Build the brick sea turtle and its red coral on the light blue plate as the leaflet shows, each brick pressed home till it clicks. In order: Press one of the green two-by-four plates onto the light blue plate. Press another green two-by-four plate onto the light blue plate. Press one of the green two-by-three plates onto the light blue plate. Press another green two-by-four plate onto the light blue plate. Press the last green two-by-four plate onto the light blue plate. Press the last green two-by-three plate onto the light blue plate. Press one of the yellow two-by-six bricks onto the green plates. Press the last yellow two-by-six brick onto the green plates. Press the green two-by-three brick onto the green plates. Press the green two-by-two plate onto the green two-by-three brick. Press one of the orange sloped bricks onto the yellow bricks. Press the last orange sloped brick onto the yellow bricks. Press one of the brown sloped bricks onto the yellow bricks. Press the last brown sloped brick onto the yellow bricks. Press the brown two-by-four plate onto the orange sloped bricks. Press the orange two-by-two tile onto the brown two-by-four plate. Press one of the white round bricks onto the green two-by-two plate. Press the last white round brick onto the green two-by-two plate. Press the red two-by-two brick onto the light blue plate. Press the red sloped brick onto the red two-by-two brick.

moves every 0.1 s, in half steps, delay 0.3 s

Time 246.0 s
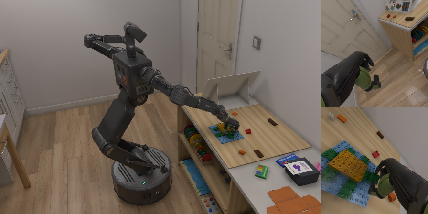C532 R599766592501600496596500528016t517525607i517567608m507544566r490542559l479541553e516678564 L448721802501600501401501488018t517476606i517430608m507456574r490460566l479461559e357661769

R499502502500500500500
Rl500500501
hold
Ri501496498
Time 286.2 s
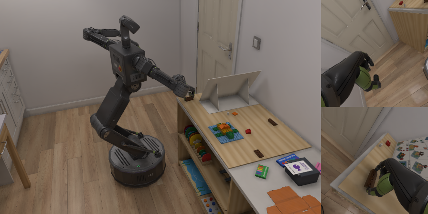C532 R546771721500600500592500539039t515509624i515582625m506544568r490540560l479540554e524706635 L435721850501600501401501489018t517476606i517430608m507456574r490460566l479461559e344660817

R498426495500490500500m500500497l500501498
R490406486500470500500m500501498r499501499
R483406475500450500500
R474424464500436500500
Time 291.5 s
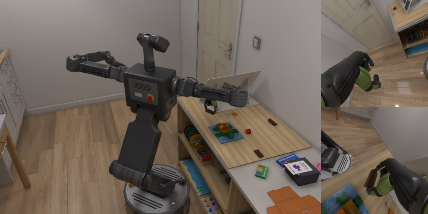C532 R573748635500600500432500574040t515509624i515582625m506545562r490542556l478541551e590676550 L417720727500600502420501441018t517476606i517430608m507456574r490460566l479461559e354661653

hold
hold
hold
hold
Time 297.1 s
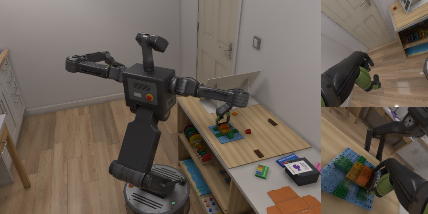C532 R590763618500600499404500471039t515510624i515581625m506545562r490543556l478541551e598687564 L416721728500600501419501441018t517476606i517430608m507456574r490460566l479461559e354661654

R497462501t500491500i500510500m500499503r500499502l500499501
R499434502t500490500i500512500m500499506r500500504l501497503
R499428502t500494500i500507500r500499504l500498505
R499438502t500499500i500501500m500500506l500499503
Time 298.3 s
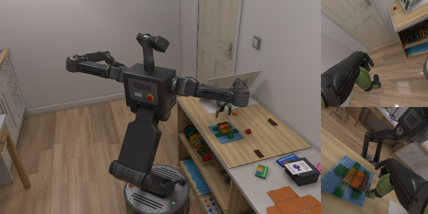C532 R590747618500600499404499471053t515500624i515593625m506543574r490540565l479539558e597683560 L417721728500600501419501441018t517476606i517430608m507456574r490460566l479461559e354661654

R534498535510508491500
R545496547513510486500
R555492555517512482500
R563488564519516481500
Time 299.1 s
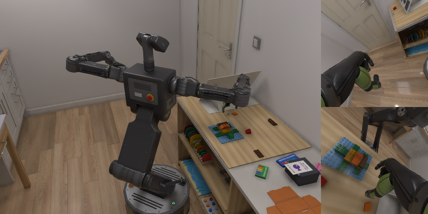C532 R609744636518597516403521487053t515500624i515593625m506543574r490540566l479539559e599686567 L417721728500600501419501441018t517476606i517430608m507456574r490460566l479461559e354661654

R595474562531536485500e502534524
R599476551532538488500e499538521
R601480537533540490500e498538518
R603488521532544492500e496544518
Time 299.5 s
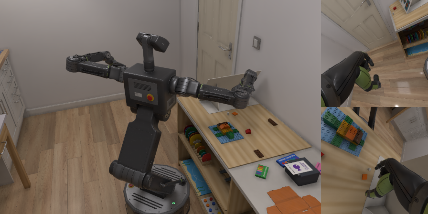C532 R628739651534589530406531514052t515501624i515593625m506543574r490540566l479539559e601694573 L417721728500600501420501441018t517476606i517430608m507456574r490460566l479461559e354660654

R601498503528546497500e491546514
R598512485525548500500e490544511
R591524468522548503500e487544508
R583536455520548505500e484546505
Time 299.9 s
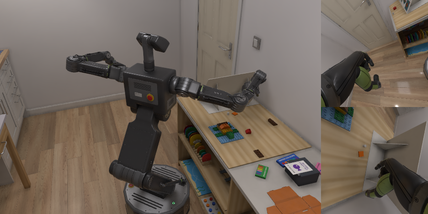C532 R651736657548580536418528549052t515501624i515593625m506543574r490540566l479539559e600703578 L417721728500600501419501441018t517476606i517430608m507456574r490460566l479461559e354660654

R572548445516546508500e482544502
R560558436514544509500e484542499
R548564434511540510500e482538498
R537564435509536511500e484534499
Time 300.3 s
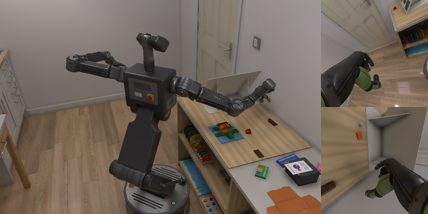C532 R669743648556577530439514578052t515501624i515593625m506543574r490540566l479539559e597712579 L417721728500600501419501441018t517476606i517430608m507456574r490460566l479461559e354660654

R527560440507532511500e484528497
R516554446503528510500e485524495
R511544457502522507500e489518496
R504532470502514505500e492514497
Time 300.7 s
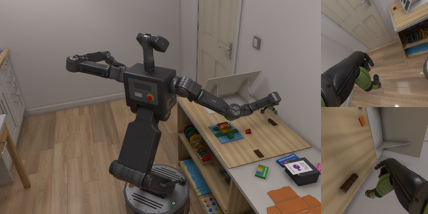C532 R678757634555581521461503592052t515501624i515593625m506543574r490540566l479539559e593719579 L417721728500600501419501441018t517476606i517430608m507456574r490460566l479461559e354661654

R501518484501508503500
R501506492
hold
R499498502
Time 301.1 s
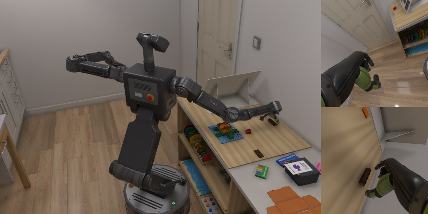C532 R679765627554583516472500596052t515501624i515593625m506543574r490540566l479539559e591722579 L417721728500600502419501441018t517476606i517430608m507456574r490460566l479461559e354660654

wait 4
R497496501
hold
hold
hold
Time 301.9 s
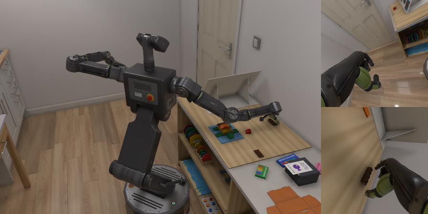C532 R679765626554583515473500596052t515501624i515593625m506543574r490540566l479539559e591723578 L417721728500600501419501441018t517476606i517430608m507456574r490460566l479461559e354660654

R499512508499500502500
R497524516
R497526514500498500500
R498520506
R499510502
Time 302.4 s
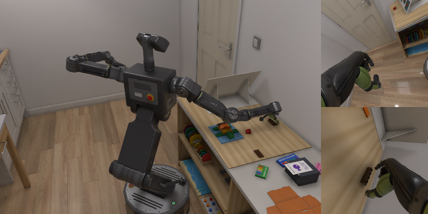C532 R679767627553583515473500596052t515501624i515593625m506543574r490540566l479539559e591723580 L417721727500600502419501441018t517476606i517430608m507456574r490460566l479461559e354660654

hold
hold
hold
Rt500506500i500494500
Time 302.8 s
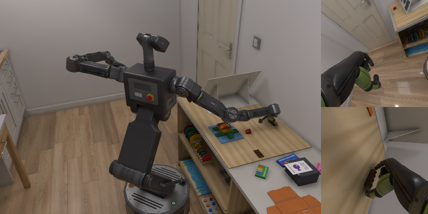C532 R679770629554583516472500596052t515501624i515593625m506543574r490540566l479539559e591724581 L417721728500600501419501441018t517476606i517430608m507456574r490460566l479461559e354660654

hold
Rt500506500i500495500
Rt500505500i500495500
R500498500t500505500i500494500
Rt500505500
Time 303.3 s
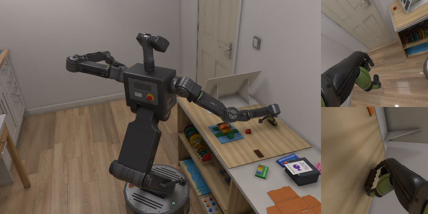C532 R679770629554583516472500596044t515506624i515587625m506543574r490540566l479539559e591724581 L417721728500600501419501441018t517476606i517430608m507456574r490460566l479461559e354660654

Rt500503500
Rt501510500i501490500m500500498r500500498l500500498
Rt501517499i501483499m500500497r500500497l501500497
Rt502520498i502481498m500500497
Rt501521498i502481498m500500497r500500497l501501497
Ri502481498m500500497r500500497
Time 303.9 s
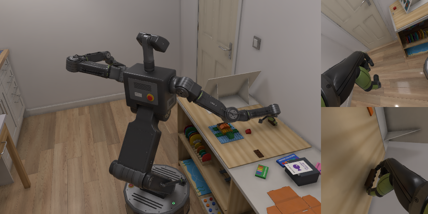C532 R679770628554583516472500596039t515509624i515584625m506543573r490540565l479539558e591724581 L417721728500600501419501441018t517476606i517430608m507456574r490460566l479461559e354660654

Rm500500497l500500498
Rm500500497r500500497l500500498
hold
R500482500m500500497r500501497l500501498
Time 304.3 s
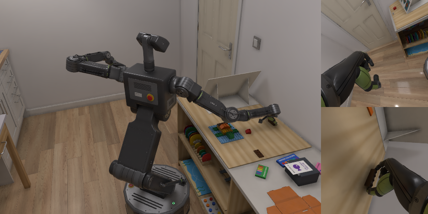C532 R679770629554583516472500596038t514510625i515583625m506544569r490540561l479540555e591724581 L417721728500600501419501441018t517476606i517430608m507456574r490460566l479461559e354660654

R500450500
R498420499500514500500t502520498m500500497r500501498l500501498
R493404502500538500500
R483410507500556500500e476518460
R477422507501570498500m500501499r499501499l500501499e472530482
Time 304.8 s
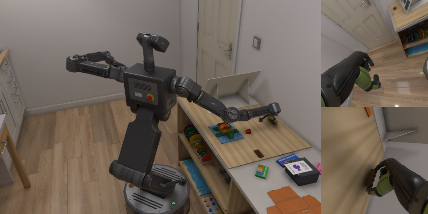C532 R679764628554583515473500596038t514510625i515583625m506544565r490541558l479540552e591722577 L417721728500600501419501441018t517476606i517430608m507456574r490460566l479461559e354660654

R467446503500578500500e472534495
R455468501501578498500e472538503
R450492498501570498500m500501499r500502499
R457510496503554499500
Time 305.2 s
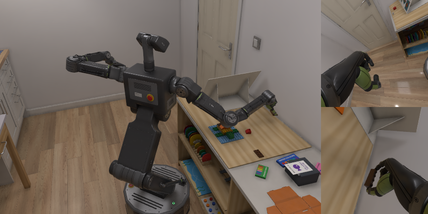C532 R675747628555583490516501599039t515510625i515583625m506544563r490541557l478541551e586727572 L417721727500600502419501441018t517476606i517430608m507456574r490460566l479461559e354660654

R472516497502534501500
R487510500500516500500
R497502501
hold
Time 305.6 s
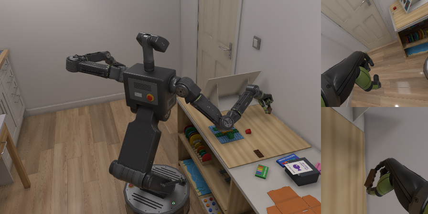C532 R665746626545583468558499581039t515510625i515583625m506545562r490543556l478542551e580735574 L417721728500600501419501441018t517476606i517430608m507456574r490460566l479461559e354660654

hold
hold
hold
R503500499
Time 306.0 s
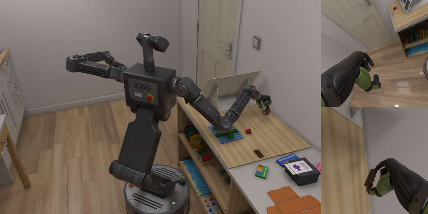C532 R664747626544583466561500579039t515510625i515583625m506545562r490543556l478542551e580735575 L417721728500600501419501441018t517476606i517430608m507456574r490460566l479461559e354660654

hold
R500500500
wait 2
B501504500
B506514501
B512528501
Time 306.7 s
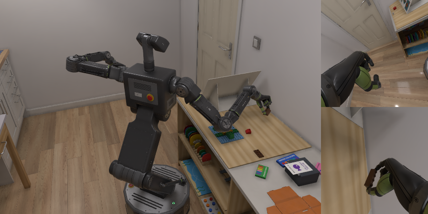C532 R664747626544583466561500579039t515510625i515583625m506545562r490543556l478542551e580735575 L417721728500600501419501441018t517476606i517430608m507456574r490460566l479461559e354660654

R495494509498500499500 B517541502
B520550502
B521554503
B521552502
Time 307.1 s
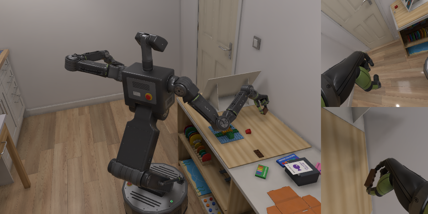C532 R658748634544583466561500579039t515510625i515583625m506545562r490543556l478542551e573735584 L410720735500600502420501440018t517476606i517430608m507456574r490460566l479461559e347661662

B518545502
B514535502
B508520501
hold
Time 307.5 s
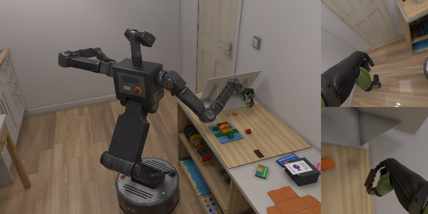C532 R642746656545583466561500580039t515510625i515583625m506545562r490543556l478542551e559735603 L393721755500600501420501440018t517476606i517430608m507456574r490460566l479461559e332660680

hold
hold
hold
hold
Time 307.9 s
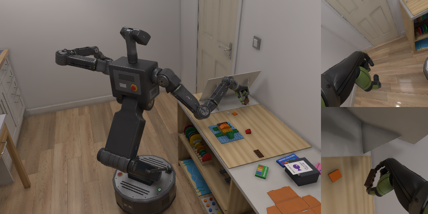C532 R639747660544583466561500580039t515510625i515583625m506545562r490543556l478542551e555735608 L391721759500600501420501440018t517476606i517430608m507456574r490460566l479461559e328660684

hold
hold
hold
hold
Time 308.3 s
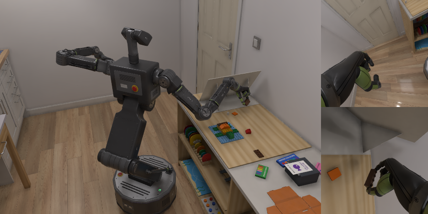C532 R639747659545583466560500580039t515510625i515583625m506545562r490543556l478542551e556735607 L390721759500600501420501440018t517476606i517430608m507456574r490460566l479461559e329660684

R481492474500506500500
R459484448500512500500
R439486424500520500500
R430494410497528501500t503520498
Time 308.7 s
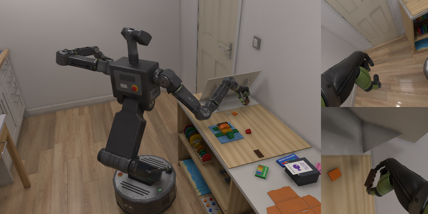C532 R638747658544583466562500579039t515510625i515583625m506545562r490543556l478542551e555736606 L391721759500600501420501440018t517476606i517430608m507456574r490460566l479461559e329660684

R424498402497532501500
R426498402499536502500
R424500402499538502500
R426500402497538501500
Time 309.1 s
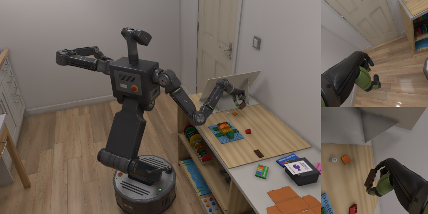C532 R623745639537583458575500567039t516510625i515583625m506545562r490543556l478542551e543741596 L390721758500600501420501440018t517476606i517430608m507456574r490460566l479461559e329660684

R425500400497536501500
R428504403497534501500t500520498
R436524415497528503500
R449544434497522503500
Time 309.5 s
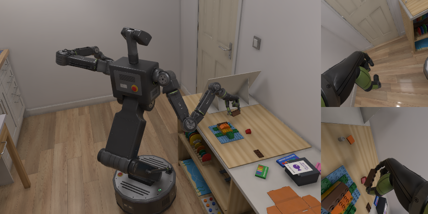C532 R607745618525583450589500545039t517510625i515583625m506545562r490543556l478542551e527746590 L390721758500600501420501440018t517476606i517430608m507456574r490460566l479461559e329660684

R469548460497514501500
R488540485500508500500
R499524497
hold
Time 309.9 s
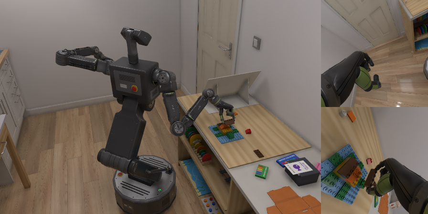C532 R596752603516583446595501530039t516510625i515583625m506545562r490543556l478542551e511748587 L390721758500600502420501440018t517476606i517430608m507456574r490460566l479461559e329660684

hold
hold
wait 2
R501500503
hold
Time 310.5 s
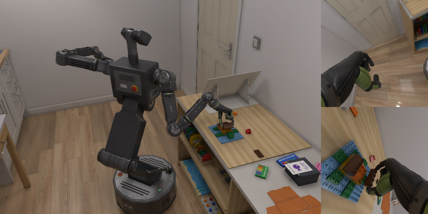C532 R595755603515583446596501528039t516510625i515583625m506545562r490543556l478542551e509749587 L390721758500600501420501440018t517476606i517430608m507456574r490460566l479461559e329660684

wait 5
R502508505501502503500
R503518510503502503500
R503522510
R501522504
R499518504
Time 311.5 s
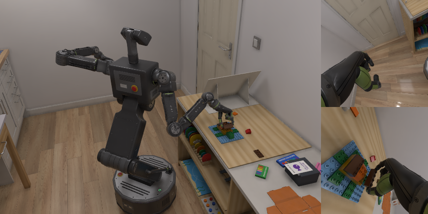C532 R595757604513584447596502528039t516510625i515583625m506545562r490543556l478542551e509750588 L390721758500600502420501440018t517476606i517430608m507456574r490460566l479461559e329660684

R499514504
R501512504
R501510503
hold
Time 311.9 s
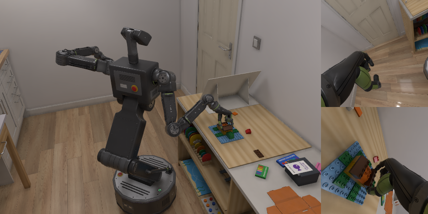C532 R595761605513584447596502527039t516510625i515583625m506545562r490543556l478542551e507750589 L390721758500600501420501440018t517476606i517430608m507456574r490460566l479461559e329660684

hold
R502502501t500520497
hold
hold
hold
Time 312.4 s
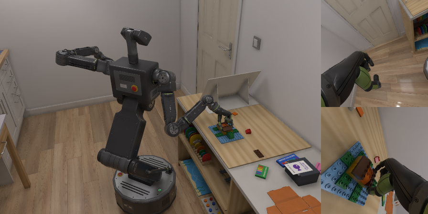C532 R595762605513584447596502528039t515510625i515583625m506545562r490543556l478542551e506751589 L390721759500600501420501440018t517476606i517430608m507456574r490460566l479461559e329660684

R504502501
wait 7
R504500501499502502500
hold
R504500501500502500500
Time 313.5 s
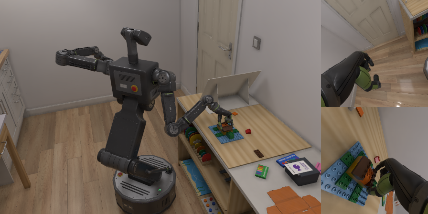C532 R595762605513584447596502527039t514510624i515583625m506545562r490543556l478542551e506751589 L390721759500600501420501440018t517476606i517430608m507456574r490460566l479461559e329660684

hold
hold
hold
hold
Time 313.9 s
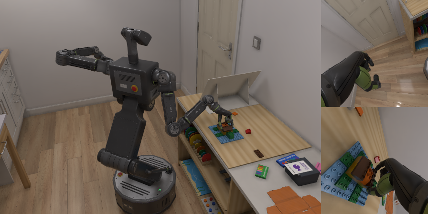C532 R595762605512584447597502526039t514510624i515583625m506545562r490543556l478542551e507751590 L390721758500600501420501440018t517476606i517430608m507456574r490460566l479461559e329660684

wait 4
Rt503520498i501480498
hold
hold
R502498501
R502496501500502500500
hold
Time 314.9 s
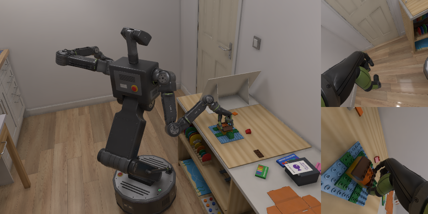C532 R595762605513584447596502526039t515510624i515583626m506545562r490543556l478542551e507751590 L390721758500600501420501440018t517476606i517430608m507456574r490460566l479461559e329660684

R501500503500502500500
R501504503
R501506503
hold
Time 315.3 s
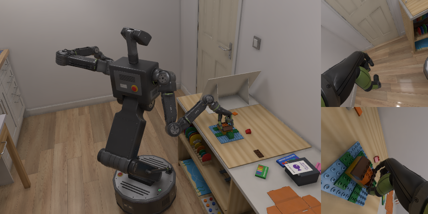C532 R595762605512584447597502525039t516510624i515583626m506545562r490543556l478542551e507751590 L390721758500600502420501440018t517476606i517430608m507456574r490460566l479461559e329660684

R502502501
hold
hold
hold
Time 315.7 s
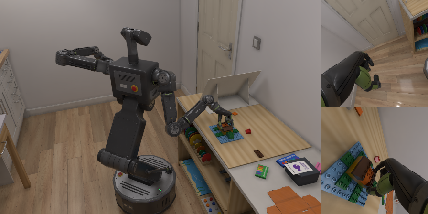C532 R595762605512584447597502525039t515510624i515583625m506545562r490543556l478542551e507751590 L390721758500600501420501440018t517476606i517430608m507456574r490460566l479461559e329660684

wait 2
R502500501t501510499i501490499
R502498501t500499500i500499500
R502494501t500498500i500502500
R503488499502500501500t500496500i500504500
R503478499513500505500t500495500i500506500m500499503r500499502l500499501
R503472499525500507500t500495500m500499506r500496504l501498505
R503478497530502506500t500497500i500502500r500499505l500499504
